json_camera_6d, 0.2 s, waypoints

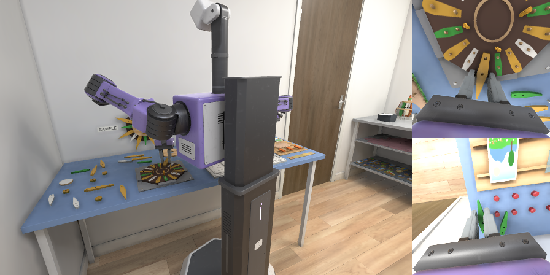R 512 -55 1514, 2 96 29, -90 15 -41, 16. L -220 124 1066, 3 95 30, -100 3 0, 31. Base. Camera 455, -2 -96 -29
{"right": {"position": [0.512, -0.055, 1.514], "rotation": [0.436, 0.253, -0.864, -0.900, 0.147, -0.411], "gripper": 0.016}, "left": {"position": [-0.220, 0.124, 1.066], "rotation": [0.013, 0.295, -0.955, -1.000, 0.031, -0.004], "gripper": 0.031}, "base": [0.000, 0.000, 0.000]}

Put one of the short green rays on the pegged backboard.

{"right": {"position": [0.488, -0.069, 1.488], "rotation": [0.499, 0.243, -0.832, -0.866, 0.161, -0.473], "gripper": 0.000}, "left": {"position": [-0.220, 0.113, 1.062], "rotation": [0.014, 0.296, -0.955, -0.999, 0.032, -0.005], "gripper": 0.032}, "base": [0.000, 0.000, 0.000]}
